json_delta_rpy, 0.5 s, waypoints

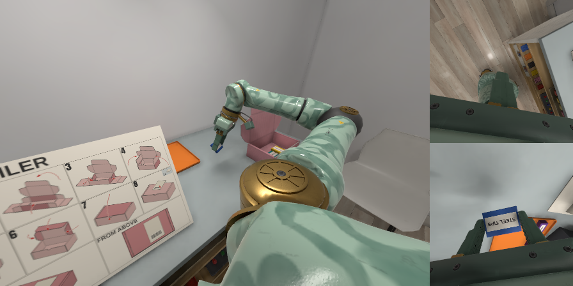R 297 -570 123, 30 9 -95, 11 98 13, 59. L 396 236 158, 18 -1 -98, 27 -96 6, 0. Base. Head -73 31. Camera 161 -86 428, 26 -82 -51, -95 -30 0

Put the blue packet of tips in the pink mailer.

{"right": {"position": {"x": -67.3, "y": -9.0, "z": 11.1}, "rotation": {"roll": 11.1, "pitch": 8.5, "yaw": -30.5}, "grip": 0.51}, "left": {"position": {"x": 0.1, "y": 0.1, "z": -0.1}}, "base": {"forward": -0.1, "left": 0.0, "turn_left": 0.0}}
